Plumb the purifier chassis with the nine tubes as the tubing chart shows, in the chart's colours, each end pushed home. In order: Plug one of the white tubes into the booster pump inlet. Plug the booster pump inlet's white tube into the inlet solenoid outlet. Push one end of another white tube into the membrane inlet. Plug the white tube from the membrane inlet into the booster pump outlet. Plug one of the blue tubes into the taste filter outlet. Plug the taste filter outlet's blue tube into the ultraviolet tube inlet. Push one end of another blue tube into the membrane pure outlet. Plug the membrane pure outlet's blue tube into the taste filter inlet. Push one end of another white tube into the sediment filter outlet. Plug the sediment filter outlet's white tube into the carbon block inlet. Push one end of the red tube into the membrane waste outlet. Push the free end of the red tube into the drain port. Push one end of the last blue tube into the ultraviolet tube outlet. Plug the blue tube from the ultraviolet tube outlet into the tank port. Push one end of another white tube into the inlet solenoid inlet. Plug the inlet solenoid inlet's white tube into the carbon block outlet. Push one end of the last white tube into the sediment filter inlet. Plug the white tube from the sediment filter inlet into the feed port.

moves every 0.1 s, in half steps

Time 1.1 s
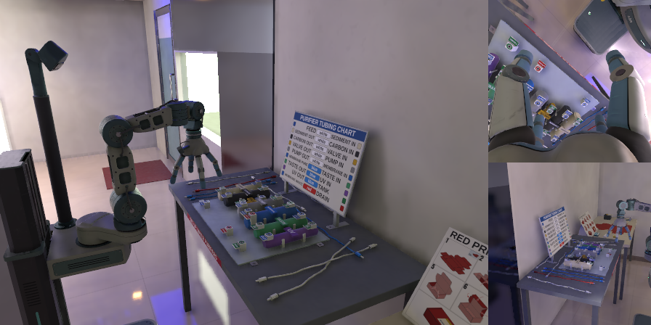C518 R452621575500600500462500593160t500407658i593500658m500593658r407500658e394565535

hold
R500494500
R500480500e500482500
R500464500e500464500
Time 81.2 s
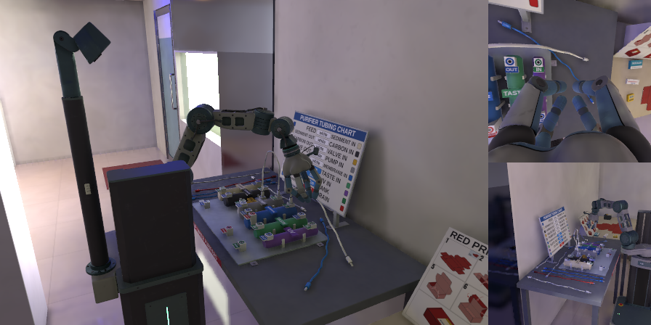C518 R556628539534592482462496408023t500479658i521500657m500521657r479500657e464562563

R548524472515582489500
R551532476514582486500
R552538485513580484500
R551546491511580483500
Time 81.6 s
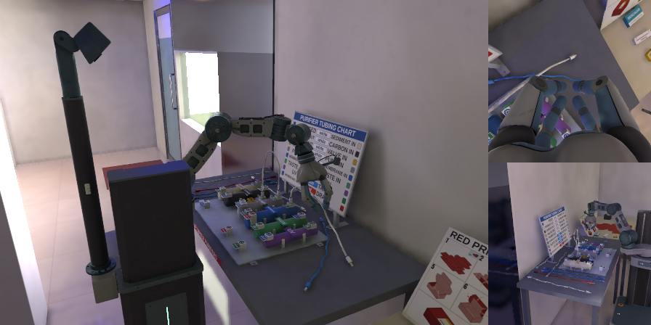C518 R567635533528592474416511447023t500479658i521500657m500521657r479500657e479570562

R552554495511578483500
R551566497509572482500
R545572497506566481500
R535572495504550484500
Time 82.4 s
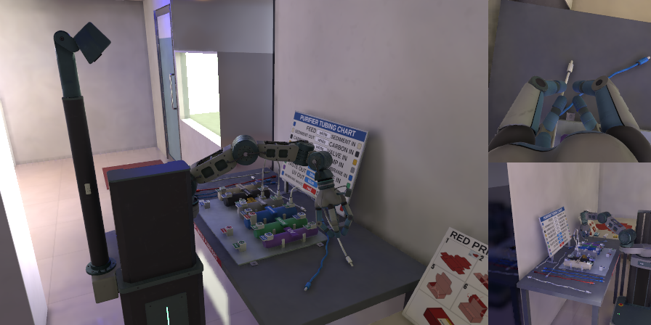C518 R581659530521591464405528515023t500479658i521500657m500521657r479500657e500591563

hold
hold
R504502495
R508506490500502500500
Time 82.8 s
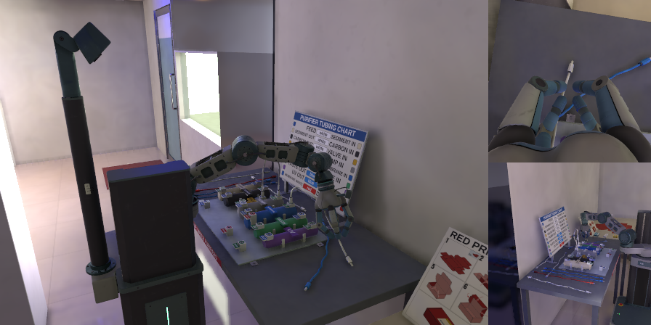C518 R581660530522591464405529515023t500479658i521500657m500521657r479500657e500592563

R515516480502506501500
R522524472503510499500
R523528464504514500500
R522532462504514500500
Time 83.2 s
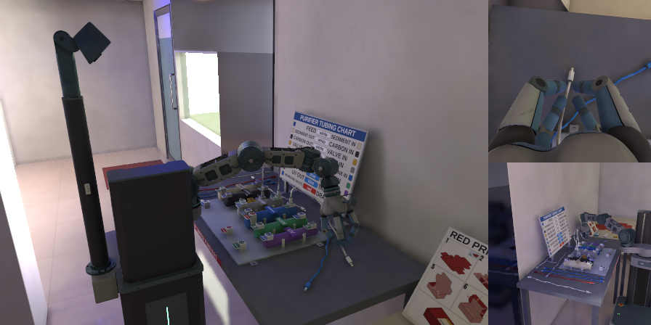C518 R585665525519591464407528522023t500479658i521500657m500521657r479500657e506597558

R517536464503510499500
R511536474503506499500
R505532487
R503528493
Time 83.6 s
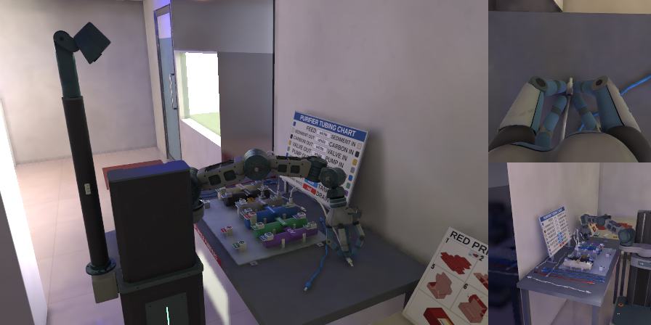C518 R588672519517592465408528528023t500479658i521500657m500521657r479500657e510602554

R501520498
R500512500
hold
R500502500
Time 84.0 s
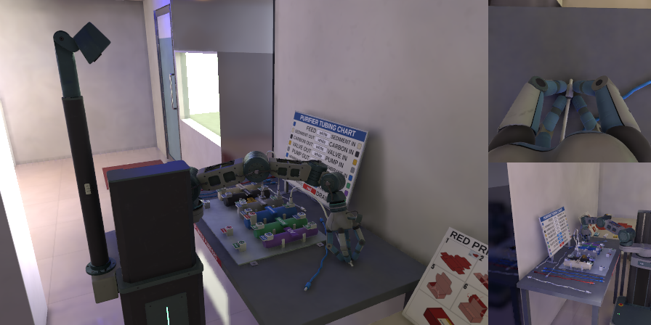C518 R588676518517592465408528528023t500479658i521500657m500521657r479500657e510604554

hold
hold
Rt500505500i495500500m500495500r505500500
hold
R500502500t500506500
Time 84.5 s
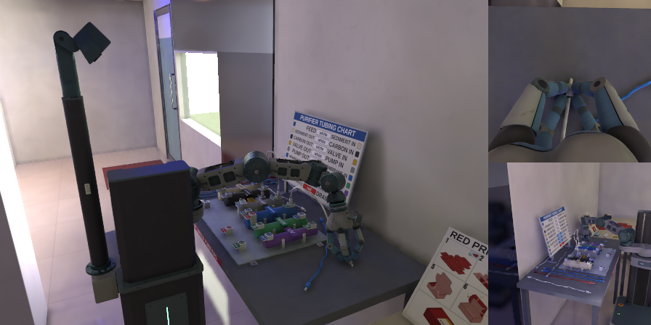C518 R588676518517592465408528528015t500483658i517500657m500517657r482500657e510604554

Rt500505500i495500500m500495500r505500500
R500500500t500504498i495500498m500495498r505500498
Rt500512494i483500491m500483491r517500491
Rt500519489i473500483m500472483r528500483
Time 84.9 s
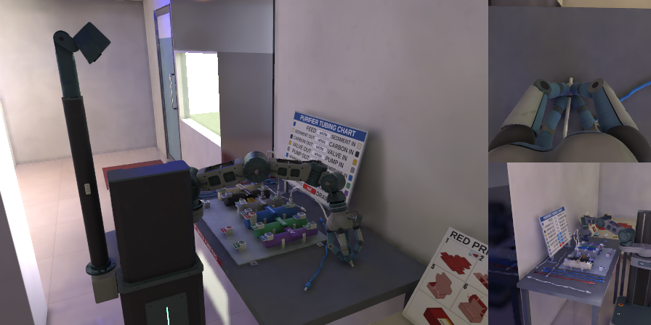C518 R588676518517592465408528528009t500487657i513500656m500515657r485500657e510604554

R500502500i473500484m500472483r527500483
R500504500t500513493i481500489m500479488r521500488
R500506500t500509495i487500493m500485492r515500492
Rt500505498i493500497m500491496r509500496
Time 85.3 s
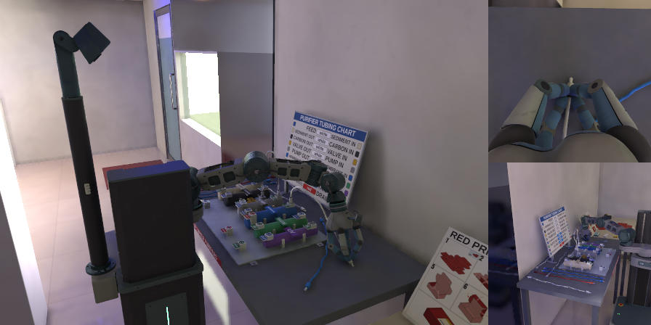C518 R588676519518592464408528528008t500488657i512500656m500515657r485500657e510604554

Rt500504499i494500498m500492497r508500497
R500506500
hold
Rm500491496
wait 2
R496492498
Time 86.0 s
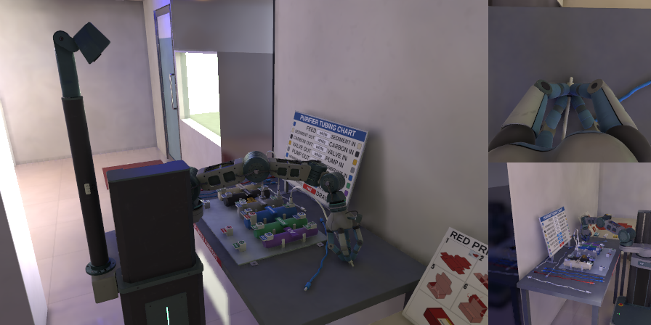C518 R588676519518592464408528527009t500487658i513500657m500515658r485500658e510604554

R494472500499498502500
R485438505498492504500t500506497
R476406510498486504500
R466388510500478504500i494500497
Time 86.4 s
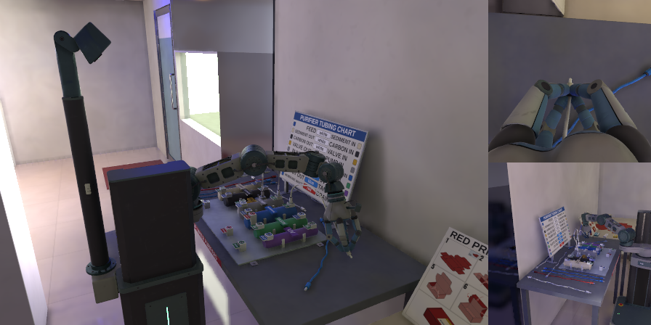C518 R585663520518592465406527522008t500488657i512500657m500515658r485500658e506596555

R461384510503470503500
R459386511514472493500e418412494
R459390511524476484500e397414481
R458394507527466481500e396420464
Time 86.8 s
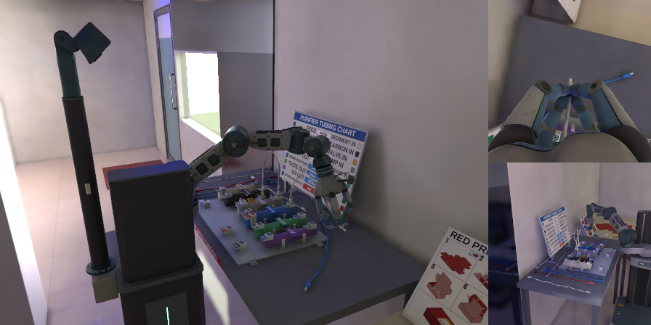C518 R577639522529593477405531505008t500488657i512500657m500515658r485500658e490578554

R463402506524452479500
R467420506512436481500
R472434506499424482500
R481448503490420483500
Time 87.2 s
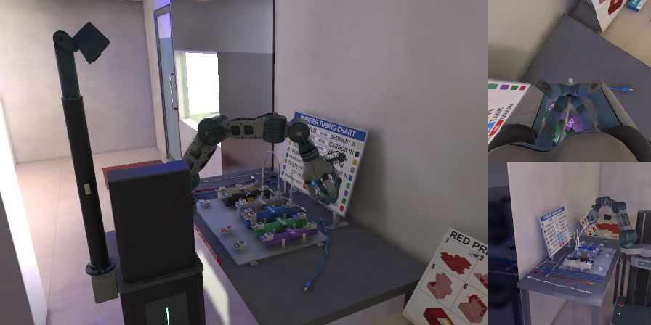C518 R571621524546589501416544467008t500488657i512500657m500515658r485500658e474567546

R486456498483422482500
R487466495483432484500
R489474495484446487500
R493484495489462491500
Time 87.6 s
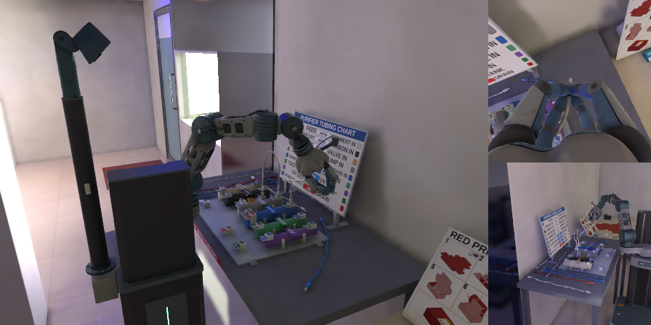C518 R568613524552584514448544426008t500488657i512500657m500515658r485500658e471565540

R497492497492476494500
R499496497
hold
hold
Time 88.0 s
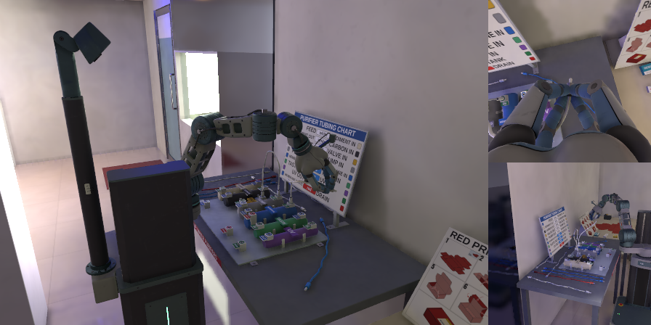C518 R567612524553584516457542420008t500488657i512500657m500515658r485500658e471565539

hold
hold
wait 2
R499500502500498500500
hold
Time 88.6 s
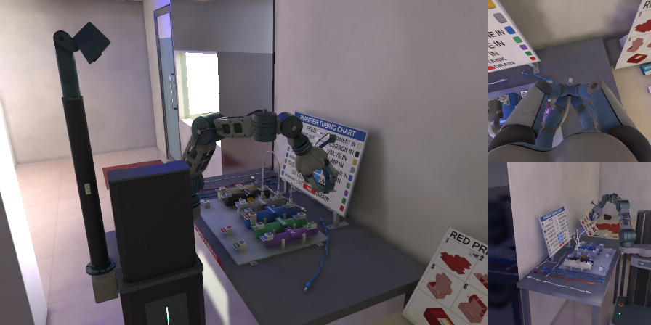C518 R567612524552584516458542420008t500488657i512500657m500515658r485500658e471565539

hold
hold
B502500500
B509500500
B519500500
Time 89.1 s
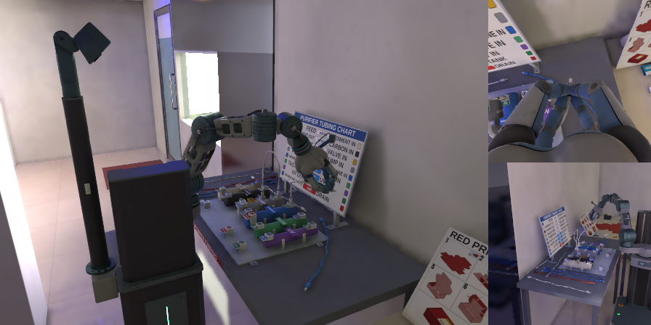C518 R567612525552584516458542420008t500488657i512500657m500515658r485500658e471565540

B530500500
B539500500
B547500500
B554500500
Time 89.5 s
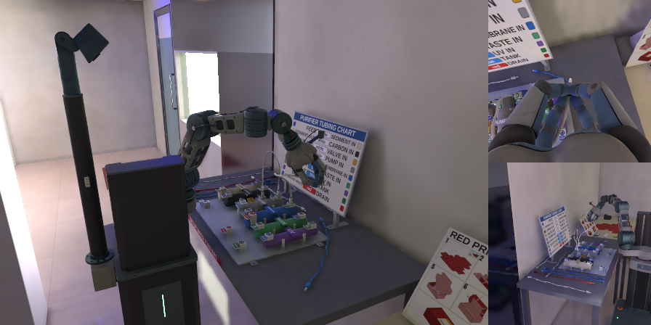C518 R560612540552584516458542420008t500488657i512500657m500515658r485500658e464565555

R499500502 B560500500
B564500500
B565500500
B565500499
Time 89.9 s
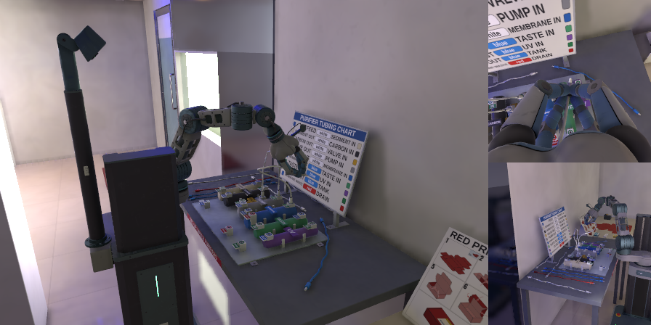C518 R548612566552584516458542420008t500488657i512500657m500515658r485500658e452565580

B564500499
B560500499
B554500500
B547500500
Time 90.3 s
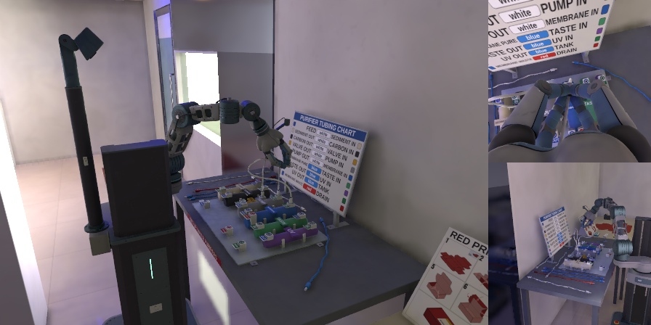C518 R537612590552584516458542420008t500488657i512500657m500515658r485500658e441565605

B539500500
B530500500
B519500500
B509500500
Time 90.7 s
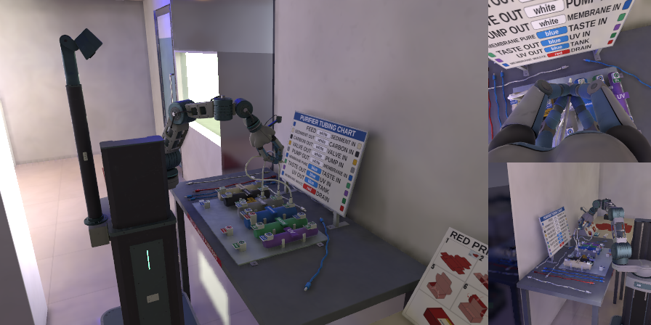C518 R532612603553584516458542420008t500488657i512500657m500515658r485500658e436565617

hold
hold
hold
hold
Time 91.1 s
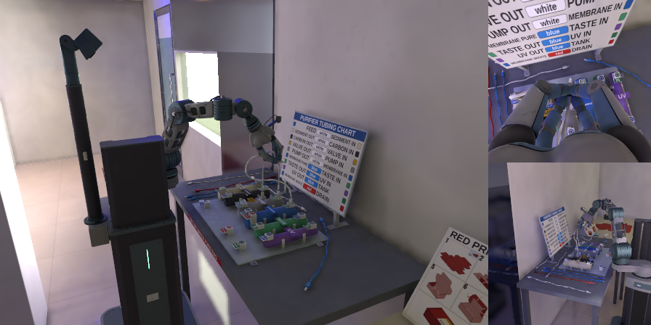C518 R531612603552584516458542420008t500488657i512500657m500515658r485500658e436565618

R496500498497492497500
R492502494490482492500
R482506491481464488500
R475510488473446482500
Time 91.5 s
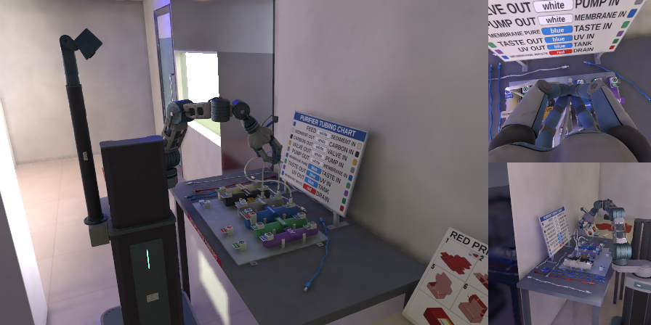C518 R530612602554582518472538412008t500488657i512500657m500515658r485500658e434565618

R473514487467436480500
R470516488463432479500
R469518492460430477500
R470518490458430476500
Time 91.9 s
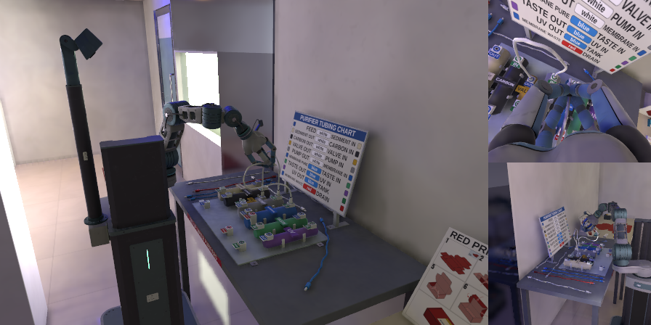C518 R524616599557578524524512404008t500488657i512500657m500515658r485500658e429566616

R471516490456432475500
R471516490453432477500e480518496
R471516492451434478500
R470518494451434478500
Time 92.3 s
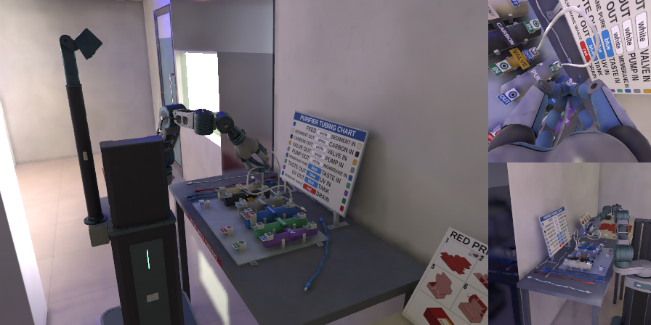C518 R517619598559577526566474430008t500488657i512500657m500515658r485500658e425569615

R471518492451434478500
R471518492451436478500
R470518494451436478500
R470520494450436480500
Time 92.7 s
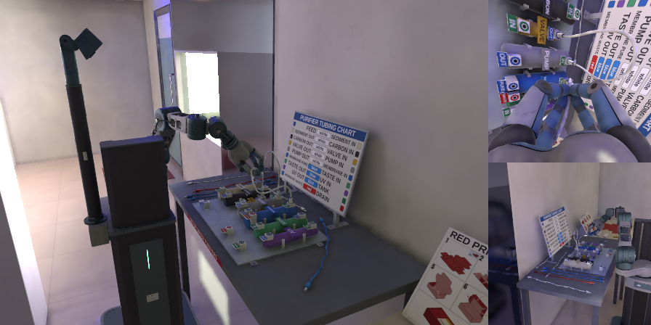C518 R511623596559576527581444482008t500488657i512500657m500515658r485500658e420572615

R468522493450436480500
R467524495451436478500e473504502
R466526495451434478500e475488509
R466530495451436478500e478478512
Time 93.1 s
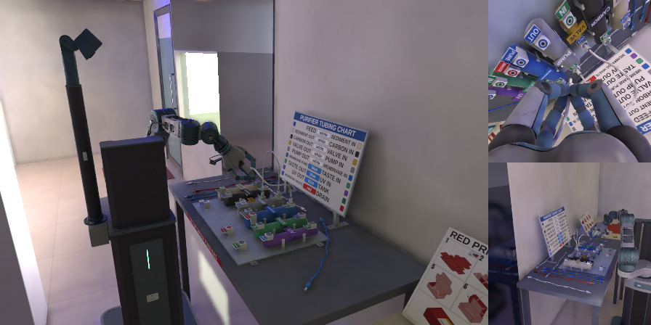C518 R504628595559576527564436542008t500488657i512500657m500515658r485500658e414572615

R463536496452438480500e479476513
R460540497454442481500e482478512
R464546494463452485500e488482508
R472548495472466489500e492490503
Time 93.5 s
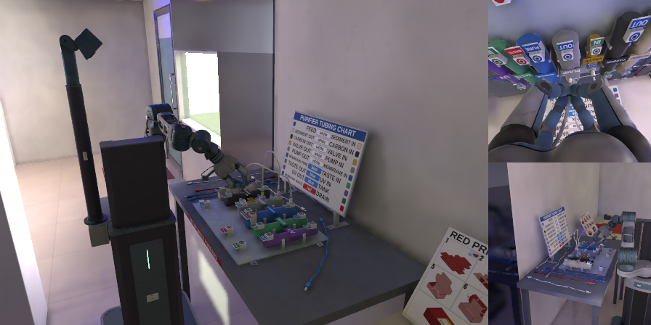C518 R496637594558576527529449581008t500488657i512500657m500515658r485500658e410568617

R484538498483480493500e497496501
R491526501493490497500e502496501
R497514501e502498501
hold
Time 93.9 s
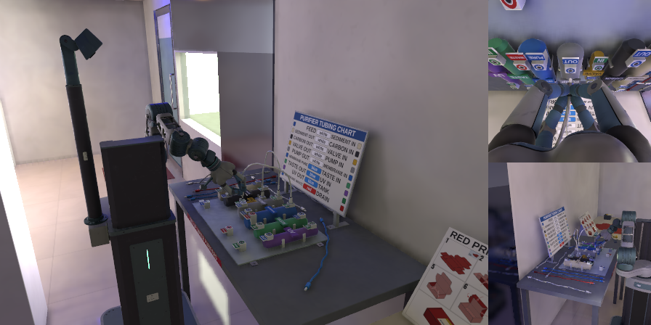C518 R494643594559576527519454587008t500488657i512500657m500515658r485500658e410567617

hold
hold
R500502500499500502500
R504504502496500505500
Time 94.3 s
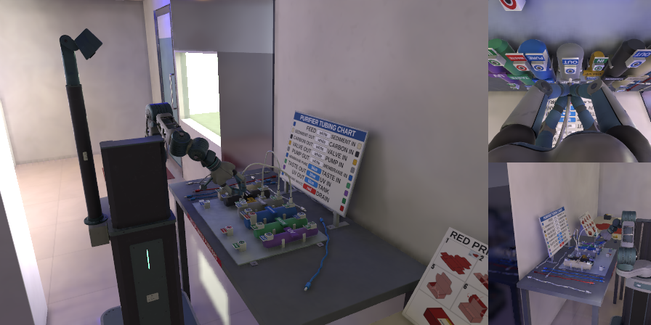C518 R493644594558577527519455587008t500488657i512500657m500515658r485500658e410567617

R507506505491500507500
R508506507488500508500e506488522
R506508507490500509500e507488520
R504510502490502509500
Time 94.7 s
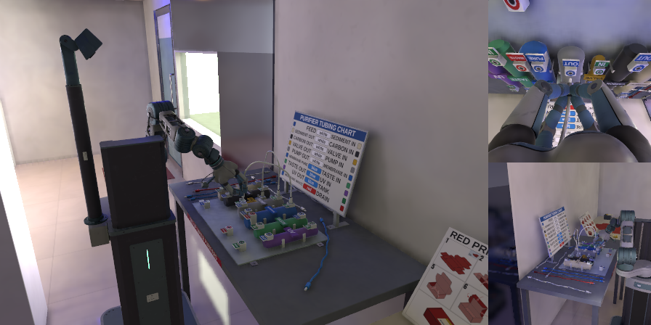C518 R495645595554582521522462590008t500488657i512500657m500515658r485500658e412566621

R502510501491500507500
R501508503494500504500
R502510501
R500512500
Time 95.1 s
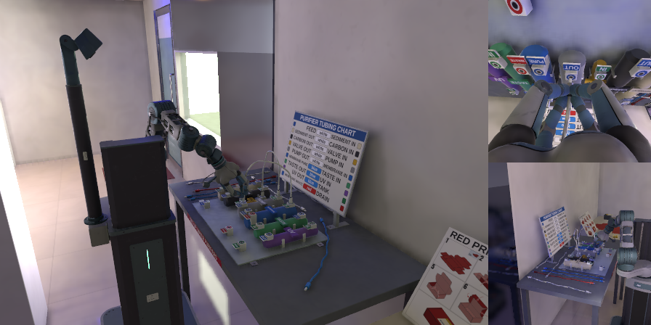C518 R495648595551584518523467591008t500488657i512500657m500515658r485500658e412566622

R498512499
R500512500e506496500
R500512500e509494499
R500514500
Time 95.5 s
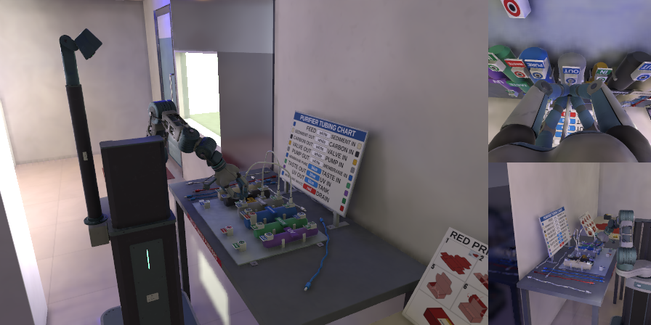C518 R495650595551584518523467591007t500489657i511500656m500515658r485500658e413565622

R500512500
R500500500500500500500
Rr509500495
hold
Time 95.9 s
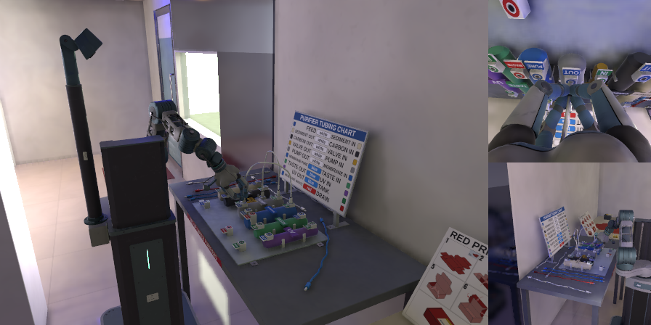C518 R495650595551584518523467591007t500489657i511500656m500515658r485500658e413565622

hold
hold
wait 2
R500504500
R499508502
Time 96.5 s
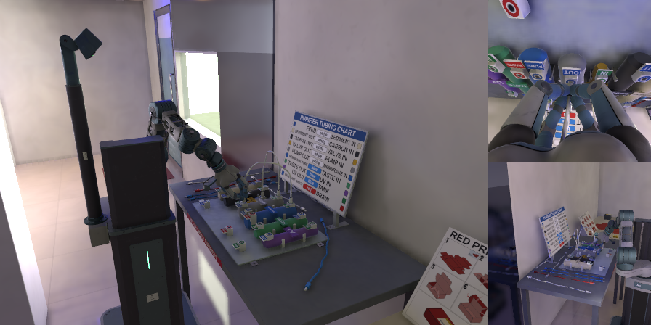C518 R495650595551584518523467592007t500489657i511500656m500515658r485500658e413565622

R499514502499502502500
R502520501
R502524501
R499526502501500503500
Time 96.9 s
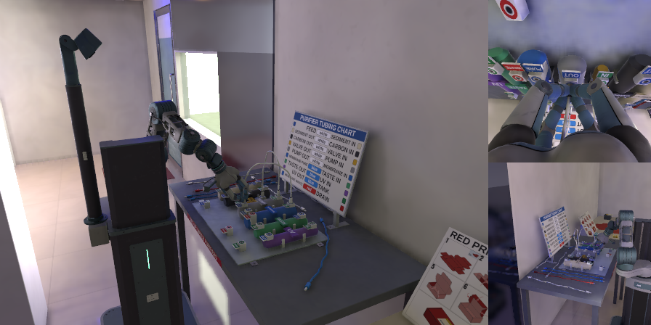C518 R495652595551584517523467592007t500489656i511500656m500515658r484500658e414566622

R499520502
Ri494500497m500490495r510500495
Rt500505498i493500497m500489495r512500495
Ri492500496m500487494r513500494
R502500501500500500500t500506497i491500496r514500494
Rt500504497i494500496m500488494r512500494
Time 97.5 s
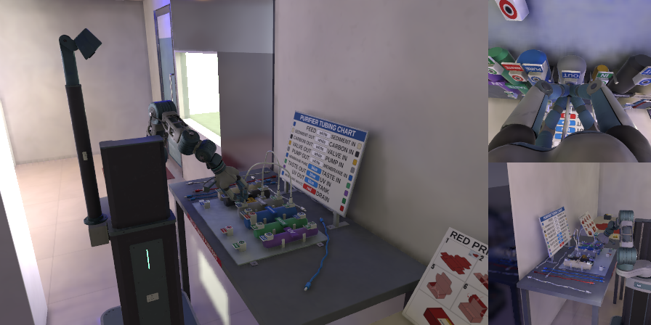C518 R495652595552584517523467592007t500489657i511500656m500515658r485500658e413566622

R502500501501500503500t500498499i500500499m500496497r505500497
R502498501t500492501i507500501m500503499r497500499
Rt500491502i509500502m500505500r495500500
R496490498t500492501i510500502m500506500r494500500
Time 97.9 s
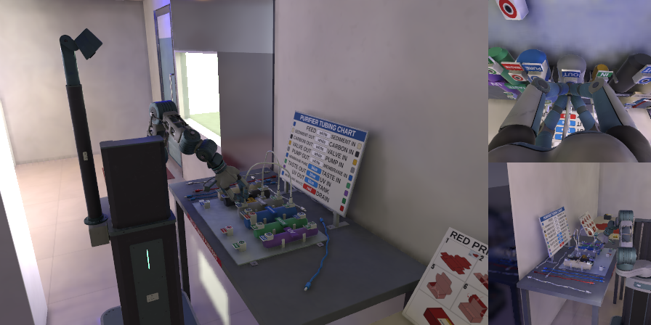C518 R495652595551584518523467591015t500483657i516500657m500517657r483500657e414566622

R489480495t500496500i506500501
R475456492t500499500i502500500m500502500r498500500
R461428489502504501500e475470520
R460416499511516505500r501500500e475468529
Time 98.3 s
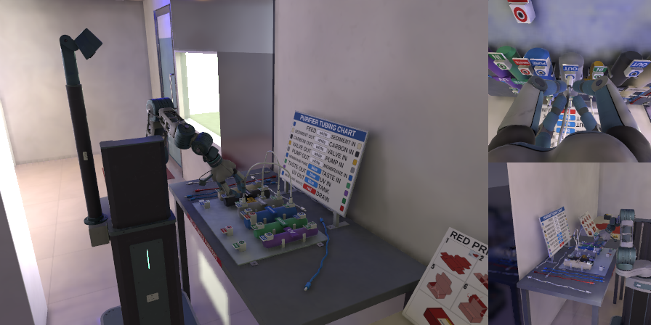C518 R490642593551584517524467591023t500479658i521500658m500521657r479500658e410562625

R469422518523532507500
R488446551530544510500
R507476583534550512500
R519496601537554511500
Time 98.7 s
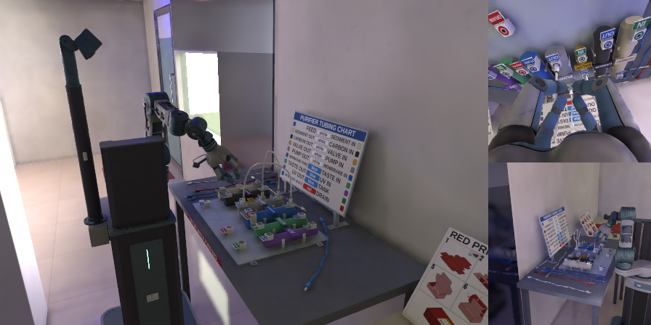C518 R487631603551584518552453571023t500479658i521500658m500521657r479500658e404557634

R521502602539558511500
R519500596540558512500
R520500595540560514500
R519502592540560514500
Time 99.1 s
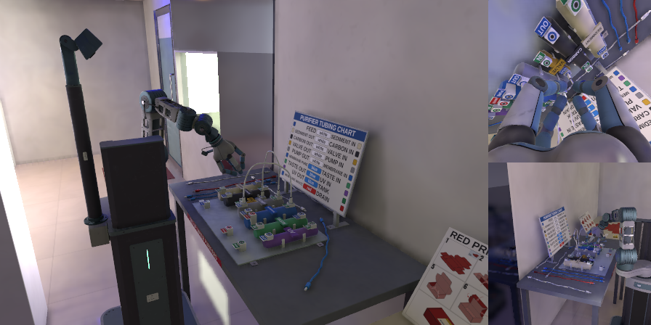C518 R492631625552583520579445526023t500479658i521500658m500521657r480500657e399556642

R517502591542562513500
R518502587542562513500
R518504587541562515500
R517506589543562516500
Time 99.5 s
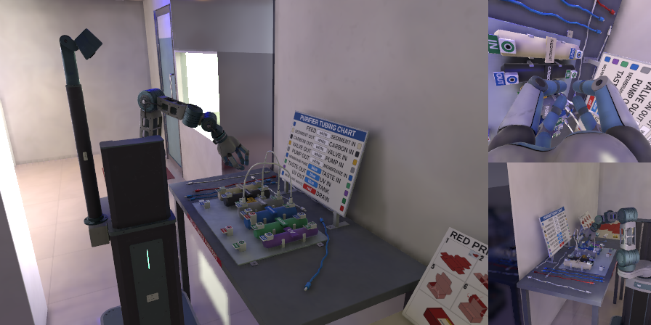C518 R496632644552582522584454471023t500479658i521500658m500521657r480500657e397556646

R517504589543562516500
R518506587543562516500
R518508587541562515500
R517510589541560515500
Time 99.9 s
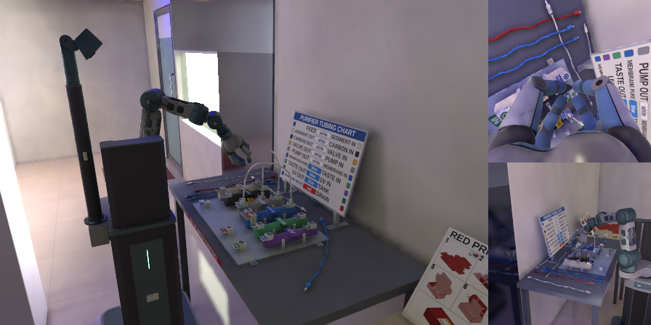C518 R500633663553582523563480425023t500479658i521500658m500521657r480500657e398557650

R519510590541558515500
R519518592541558515500
R520524595541558515500
R520534595540554514500
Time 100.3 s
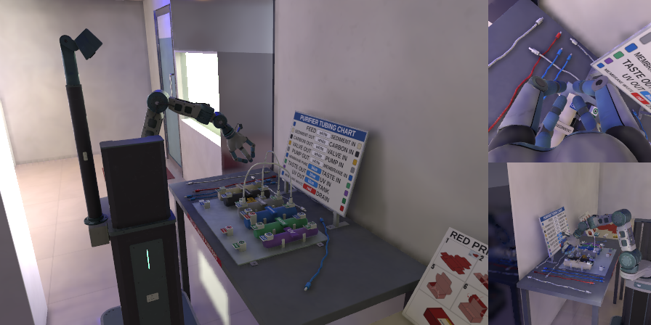C518 R504637683554581525526513404023t500479658i521500658m500521657r480500657e403559655

R519550590538552513500
R521570576535548514500
R524588557531542513500
R526590537523532507500
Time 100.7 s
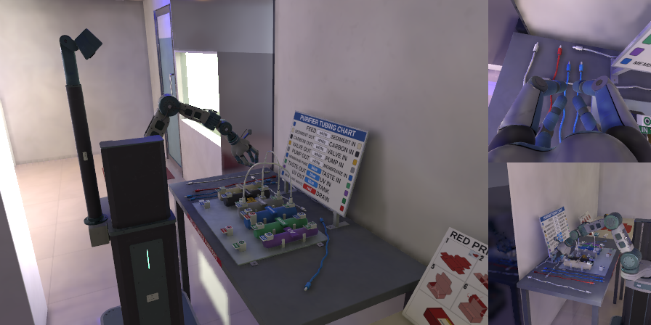C518 R509651700554580526488538408023t500479658i521500658m500521657r480500657e413565662

R524582521514518503500
R519562512508508501500
R514540503
R508520501
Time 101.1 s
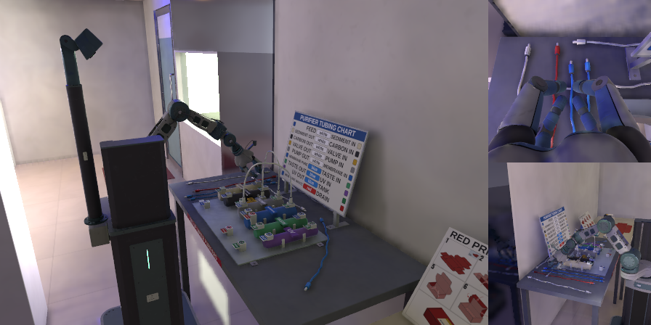C518 R513665704554580527479544412023t500479658i521500658m500521657r480500657e422572666

hold
hold
R499502497
hold
